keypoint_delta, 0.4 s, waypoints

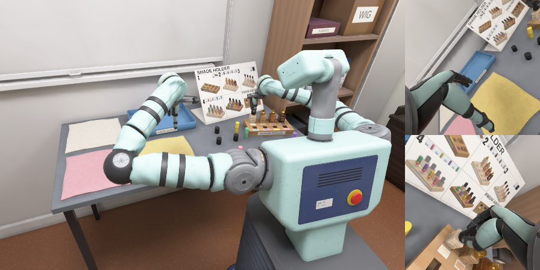R 294 594 1129, 4 100 1, -11 0 99, 17, tips 13 24 104, 17 52 105, 3 54 105. L -93 476 794, 0 100 0, 25 0 -97, 81, tips 13 10 103, 18 -89 104, 3 -89 105. Base. Camera 707, 2 56 83, 100 -4 0

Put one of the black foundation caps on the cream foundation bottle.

R500506500499500515502500485t503525491i500484494m501490496 L500500500 B500500500
